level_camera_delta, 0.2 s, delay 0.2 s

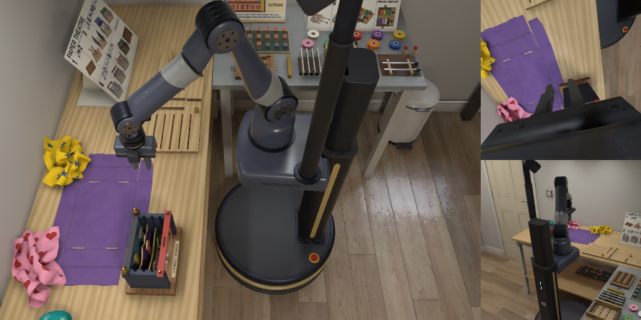R -300 1059 692, -1 100 -1, 100 1 -2, 30. Base. Camera 1293, 0 83 56, 100 0 0

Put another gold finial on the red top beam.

R507519619501500500500 B500500500
